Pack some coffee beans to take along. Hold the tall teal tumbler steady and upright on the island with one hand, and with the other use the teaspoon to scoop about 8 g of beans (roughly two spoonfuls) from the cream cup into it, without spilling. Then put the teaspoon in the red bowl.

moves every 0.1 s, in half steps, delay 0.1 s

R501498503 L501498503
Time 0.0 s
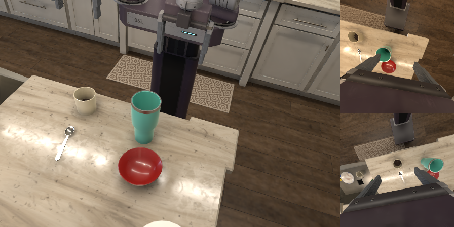C546 R441602444500600500596500471110e463532504 L517612412500600500596500471110e545536469

R501504503 L501504503
R499516502e500516500 L499516502e500516500
R499532502e500534500 L499532502e500534500
R499546502e500544500 L499544502e500544500
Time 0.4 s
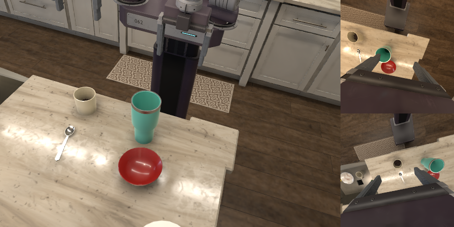C546 R441605444500600500596500471110e463533504 L517615412500600500596500471110e545537469

R501550503e500544500 L499550502e500544500
R501548503e500542500 L501548503e500544500
R501544503e500542500 L501544503e500542500
R501540503e500542500 L502540501e500542500
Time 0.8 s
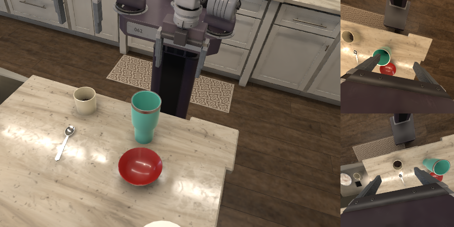C546 R441616444500600500596500471110e463542504 L517625412500600500596500471110e545547468

R499540502e500542500 L501540503e500542500
R499538502e500542500 L501538503e500542500
R499532502e500542500 L499532502e500542500
R502520501e500534500 L499520502e501534503
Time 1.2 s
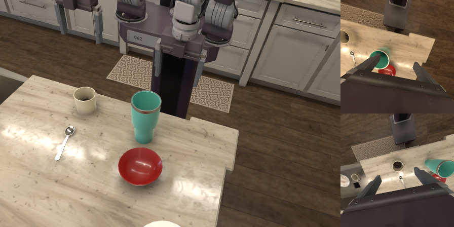C546 R441624444500600500596500471110e463551504 L517634412500600500596500471110e545556468

hold
R501500503
hold
hold
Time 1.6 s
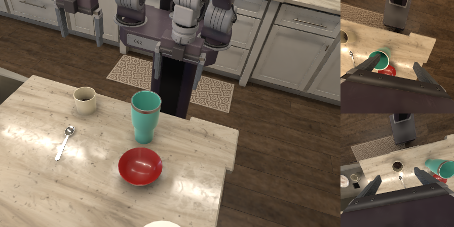C546 R441626444500600500596500471110e463555504 L517635412500600500596500471110e545560469

hold
R498504495 L499502506505498502500
R496508485497498501491 L499504513513494506500
R491518467493496501500 L499508522524488511500
R487526452491496500481 L497512531533482515500
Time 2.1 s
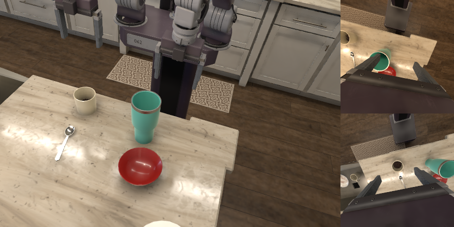C546 R440627443500600500596500471110e462556502 L516636413498600504596503473110e545561467

R484536440491496500500 L495514540542476519500
R482542433490494502491 L492514542546472523500
R483544431488494501500 L488514541547470526500
R482544433488494503491 L488512536547468526500
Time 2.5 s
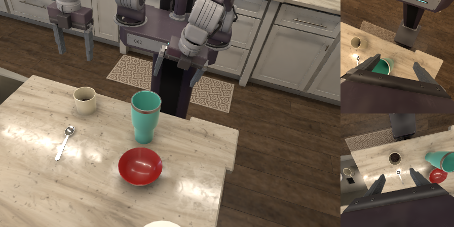C546 R437634430500600494597499475082e459560494 L515639421482593531597522492110e548565460

R482546434488496503500 L485510533545464527500
R483548435488496503491 L485510528540462527500
R484552438488494503500 L484510521539460526500
R484552440488494503491 L483510512537458526500
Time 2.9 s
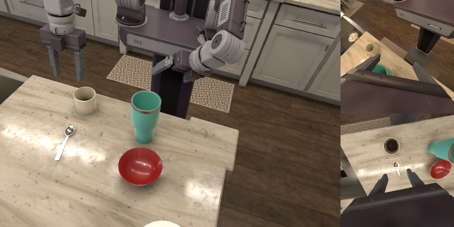C546 R433645416499599486598498478064e456568485 L512642427454573550589538527110e553570453

R484554440488496503500 L484510506536456523500
R484556440488496503491 L487508500534454522500
R485556442488494503500 L489508495531452523500
R485556442488494503491 L492510490529452522500
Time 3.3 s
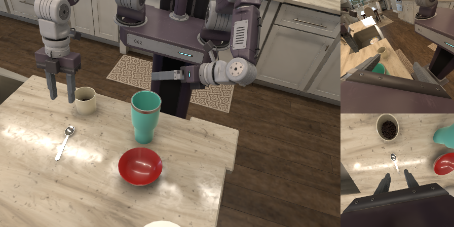C546 R430657402497598479598499482046e453577476 L509644428426549547566540563110e560573449

R484558444488496503500 L497510483530450520500
R485558447488496503493 L501512478529448518500
R488556455489498504500 L506514477528448515500
R490550465490498502500 L509520476527446512500
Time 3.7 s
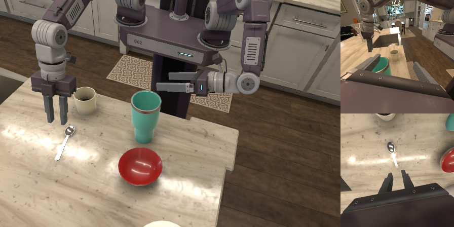C546 R427669390497596471599499486030e450590468 L508646424407528523531530590110e567576446

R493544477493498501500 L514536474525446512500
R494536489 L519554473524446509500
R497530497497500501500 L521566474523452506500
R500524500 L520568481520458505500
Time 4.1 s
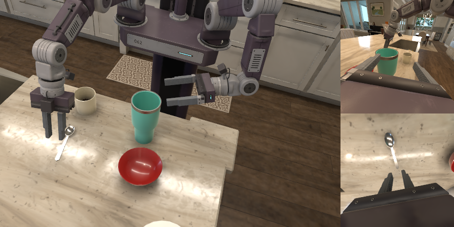C546 R426679385496595468599500487030e449599465 L511654418402517489491512599110e574581443

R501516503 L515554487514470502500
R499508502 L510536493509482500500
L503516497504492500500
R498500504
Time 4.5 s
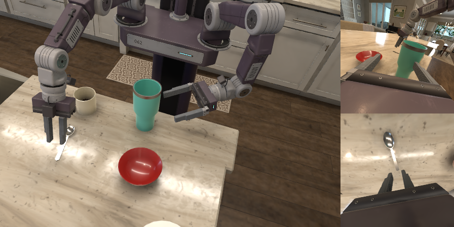C546 R426683384496594467599500487030e449600464 L515666415407517468468501595110e578591439

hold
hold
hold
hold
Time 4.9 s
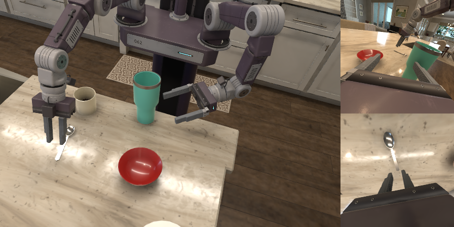C546 R426683384496594467599500487030e449600464 L515667414407517467467500594110e578591438

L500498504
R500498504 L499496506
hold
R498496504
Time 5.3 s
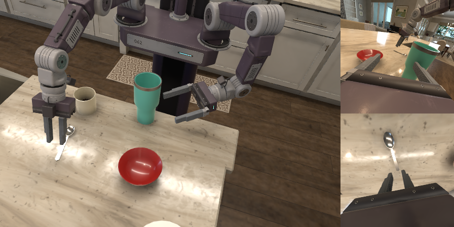C546 R426683384496594467599500487030e449600464 L515666415407517467467500594110e578591439

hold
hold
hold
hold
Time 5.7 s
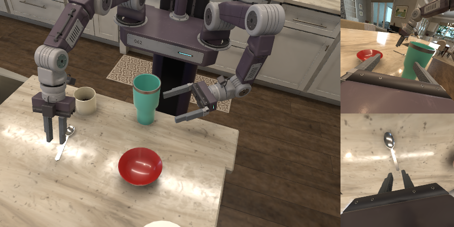C546 R426683384496594467599500487030e449600464 L515666415407517467467500594110e578591439

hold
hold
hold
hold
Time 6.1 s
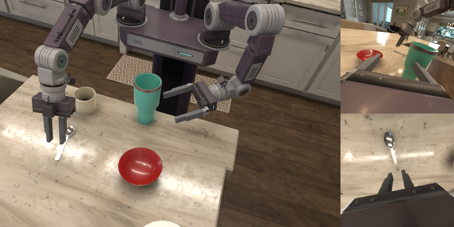C546 R426683384496594467599500487030e449600464 L515666415407517467467500594110e578591439

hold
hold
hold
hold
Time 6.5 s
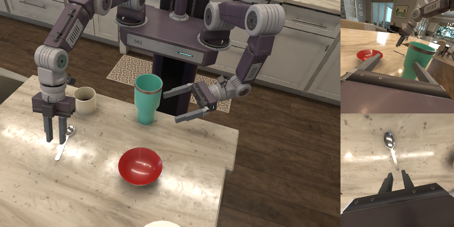C546 R426683384496594467599500487030e449600464 L515666415407517467467500594110e578591439

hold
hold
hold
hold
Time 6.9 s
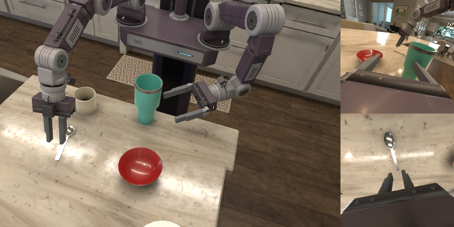C546 R426683384496594467599500487030e449600464 L515666415407517467467500594110e578591439

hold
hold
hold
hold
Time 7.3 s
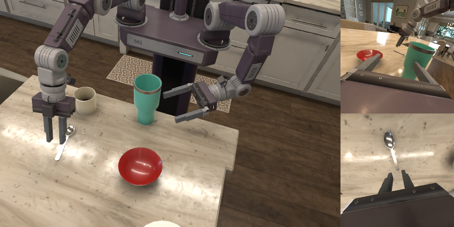C546 R426683384496594467599500487030e449600464 L515666415407517467467500594110e578591439

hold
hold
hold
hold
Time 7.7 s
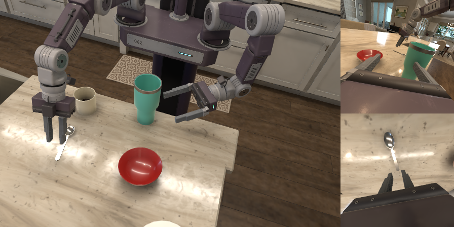C546 R426683384496594467599500487030e449600464 L515666415407517467467500594110e578591439

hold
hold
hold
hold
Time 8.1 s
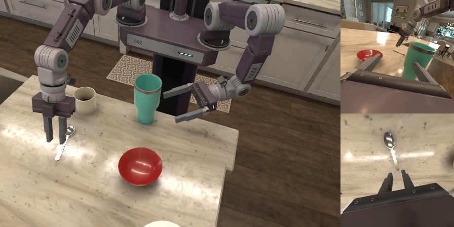C546 R426683384496594467599500487030e449600464 L515666415407517467467500594110e578591439

hold
R499504502 L497498507500504500500
R499510502 L495500515500510500500
R499520502500498500500 L494500528500518500500
R500528500 L494500537500526500500
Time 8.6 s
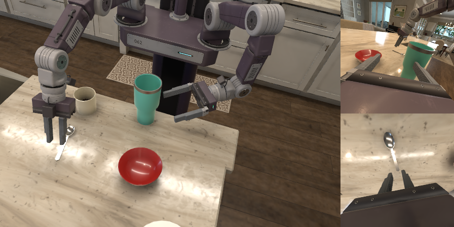C546 R426684384496594467599500487030e449600464 L514666416406517471470500595110e578591439

R500530500 L492500541498532499500
R500530500 L491500544500534500500
R500524500 L487500543500530500500
R499522502 L482500536500526500500
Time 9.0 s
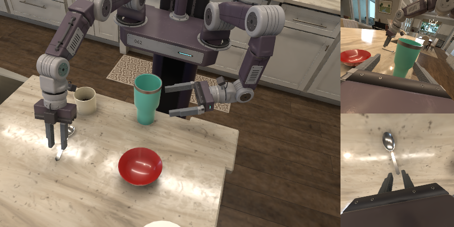C546 R426691384496594467599500488030e448605463 L513666424402517491491500600110e578592438

R498518504 L466498526500518500500
R498518504 L453498516500508500500
R498514504 L445498510
R499510502 L442498506
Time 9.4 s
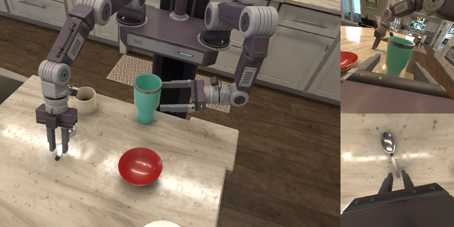C546 R426695384496594467599500488030e448608462 L506667429402517505505500600110e572592437

R499508502 L443498505500500500500
R499508502 L449498505
L461500504
R501502503 L474500504
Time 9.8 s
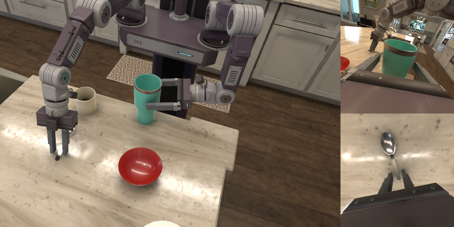C546 R426698384496594467599500488030e448610462 L494667430402517505505500600110e561592436

R501500503
hold
hold
R501500503500500500470 L499498502500500500460
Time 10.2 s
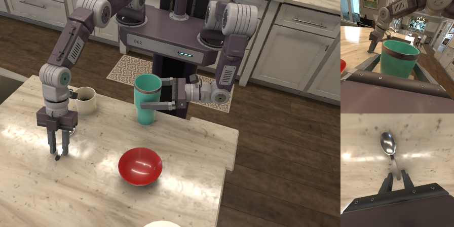C546 R426698384496594467599500488030e448610462 L491667430402517505505500600110e559592436

L499498502500500500460
L499498502498500499460
L501498503498500499490
L499498502500500500490
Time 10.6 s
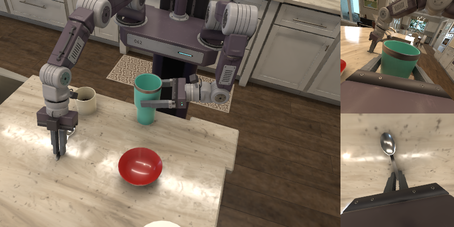C546 R426698384496594467599500488011e448609462 L491667430402518505505500600093e558592436

L499498502500500500490
hold
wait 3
R499490502 L499500502
R498478504500498500500
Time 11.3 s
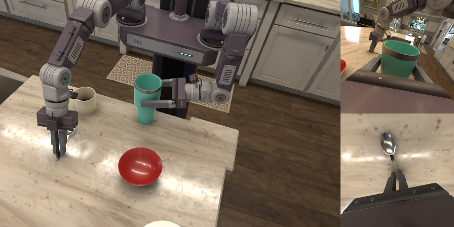C546 R426698384496594467599500488011e448610462 L491667430402518505505500600093e558592436

R500460509503496499500
R502446519505494494500 L501500503
R509438537510484487500
R516438556515474481500
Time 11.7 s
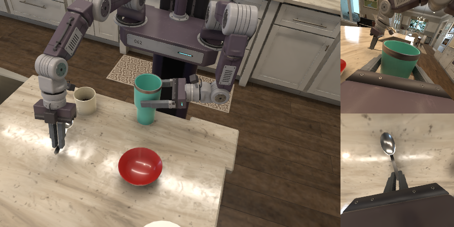C546 R426689386500595469600498492011e448605463 L491667430402517505505500600093e559592436

R526444573520466472500
R532448585518460464500
R538450585510458458500
R540450582501458454500
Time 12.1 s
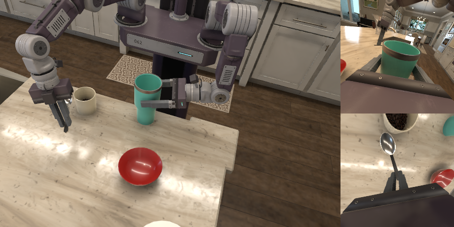C546 R431678401525595483596477515011e443599467 L491667430402517505505500600093e559592436

R541452574491460452500
R541452565483464450500
R540454558476470452500
R536454552468474455500
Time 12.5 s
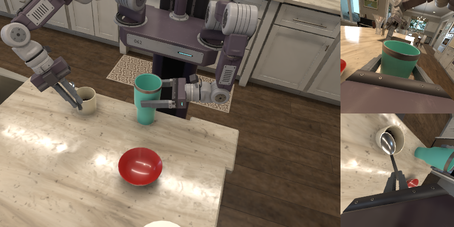C546 R440668415559580488576450543011e435595473 L491667430402518505505500600093e559592436

R530454545460480458500
R526454538455484460500
R521454531451490462500
R516456527449496468500
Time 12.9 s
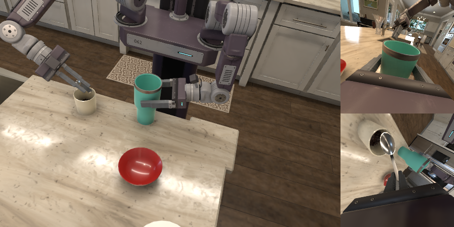C546 R446658424582553477553448567011e428592480 L491667430402518505505500600093e559592436

R511458525446502473500
R505460522445506477500
R500464520443512480500
R495470520445516486500
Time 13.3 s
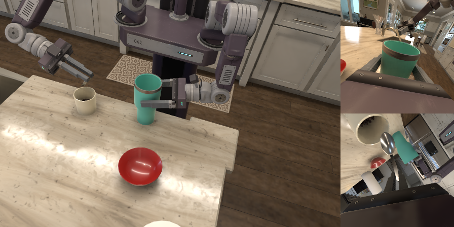C546 R447650428588524459546469583011e423591486 L491667430402518505505500600093e559592436

R493476516450516490500
R493482515457516493500
R495490511469512495500
R496494509481508498500
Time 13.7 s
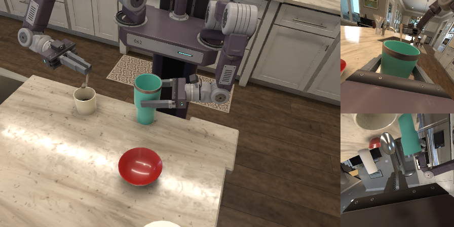C546 R446645431583501444556495583011e419592490 L491667430402518505505500600093e559592436

R498496505491504500500
hold
hold
hold
hold
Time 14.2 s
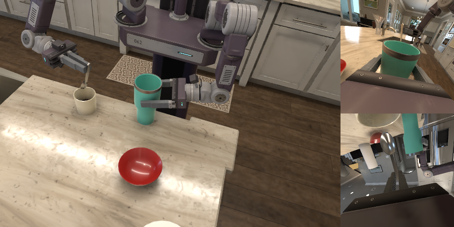C546 R445645432582497442558499582011e418594491 L491667430402518505505500600093e559592436

R504500502
R504500502498500499500
hold
hold
hold
